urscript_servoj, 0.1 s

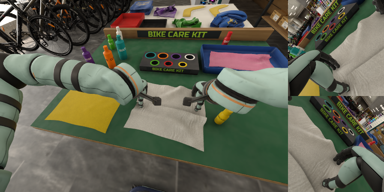R joints 118 61 -90 126 -147 89 -111, 532 -86 12, 0 0 -100, 100 5 0, 51, tips 13 6 104, 18 70 105, 3 69 105. L joints 105 63 -76 131 90 -105 129, 516 109 12, 0 0 -100, -100 -4 0, 44, tips 12 -5 105, 17 -59 105, 4 -64 104. Torso joints 82. Base. Camera 267 21 360, 58 20 -79, 21 -97 -8
servoj([2.0572, 1.0716, -1.5781, 2.2004, -2.5675, 1.5528, -1.9298]) # right
rq_move(95) # right
set_thumb([0.013, 0.006, 0.104]) # right
set_index([0.018, 0.070, 0.105]) # right
set_middle([0.003, 0.069, 0.105]) # right
servoj([1.8398, 1.1070, -1.3293, 2.2810, 1.5721, -1.8345, 2.2524]) # left
rq_move(116) # left
set_thumb([0.012, -0.005, 0.105]) # left
set_index([0.017, -0.059, 0.105]) # left
set_middle([0.004, -0.064, 0.104]) # left
set_torso([0.082])
set_base([0.000, 0.000, 0.0000])

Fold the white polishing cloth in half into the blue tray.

servoj([2.0411, 1.0678, -1.5764, 2.1516, -2.5559, 1.5080, -1.9640]) # right
rq_move(80) # right
set_thumb([0.013, 0.008, 0.104]) # right
set_index([0.018, 0.076, 0.105]) # right
set_middle([0.003, 0.075, 0.106]) # right
servoj([1.8299, 1.0991, -1.3312, 2.2548, 1.5523, -1.8285, 2.2415]) # left
rq_move(170) # left
set_thumb([0.013, -0.014, 0.104]) # left
set_index([0.017, -0.063, 0.105]) # left
set_middle([0.004, -0.065, 0.105]) # left
set_base([0.000, 0.000, -0.0002])
